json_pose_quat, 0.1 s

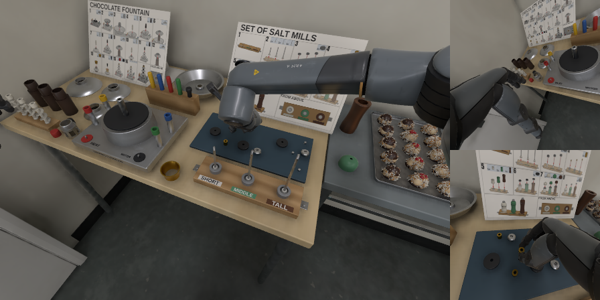R 632 -36 925, 27 32 -91, 61 -79 -10, 0, tips 16 35 123, 24 57 125, 6 44 69, -13 40 61. L 444 452 1108, 1 1 -100, -88 -47 -1, 96, tips 17 13 122, 29 -106 123, 6 -107 125, -18 -107 121. Base. Head 0 49. Camera 129 -1 1391, 66 0 -75, 0 -100 0
{"right": {"position": [0.632, -0.036, 0.925], "rotation": [0.113, -0.927, -0.308, -0.184], "gripper": 0.000, "thumb": [0.016, 0.035, 0.123], "index": [0.024, 0.057, 0.125], "middle": [0.006, 0.044, 0.069], "ring": [-0.013, 0.040, 0.061]}, "left": {"position": [0.444, 0.452, 1.108], "rotation": [0.007, -0.859, 0.512, 0.000], "gripper": 0.096, "thumb": [0.017, 0.013, 0.122], "index": [0.029, -0.106, 0.123], "middle": [0.006, -0.107, 0.125], "ring": [-0.018, -0.107, 0.121]}, "base": [0.000, 0.000, 0.000], "head": [0.000, 0.851]}

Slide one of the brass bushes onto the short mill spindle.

{"right": {"position": [0.592, -0.019, 0.956], "rotation": [0.096, -0.945, -0.247, -0.190], "thumb": [0.018, 0.043, 0.121], "index": [0.023, 0.047, 0.121], "middle": [0.006, 0.044, 0.066], "ring": [-0.013, 0.041, 0.058]}, "left": {"position": [0.443, 0.452, 1.108]}}
